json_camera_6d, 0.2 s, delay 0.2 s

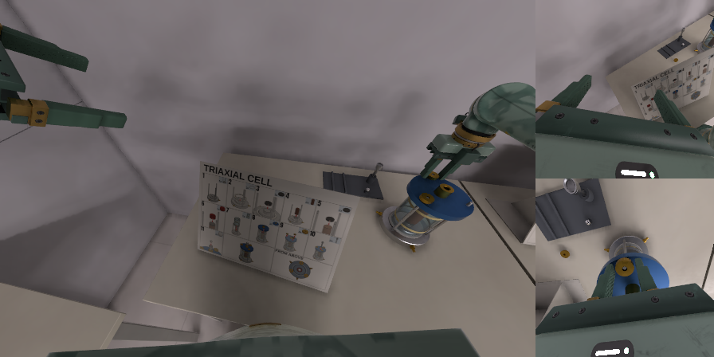R 495 -13 532, 0 68 73, 98 13 -12, 36. L -246 -126 252, 42 -14 90, 62 77 -17, 110. Base. Camera 1447, 0 -68 -73
{"right": {"position": [0.495, -0.013, 0.532], "rotation": [0.176, -0.719, 0.673, 0.984, 0.125, -0.123], "gripper": 0.036}, "left": {"position": [-0.246, -0.126, 0.252], "rotation": [0.665, -0.626, -0.407, 0.618, 0.768, -0.171], "gripper": 0.110}, "base": [0.000, 0.000, 0.000]}

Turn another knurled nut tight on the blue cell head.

{"right": {"position": [0.494, -0.014, 0.532], "rotation": [-0.238, -0.709, 0.664, 0.971, -0.179, 0.157], "gripper": 0.000}, "left": {"position": [-0.246, -0.126, 0.252], "rotation": [0.665, -0.626, -0.407, 0.618, 0.768, -0.171], "gripper": 0.110}, "base": [0.000, 0.000, 0.000]}
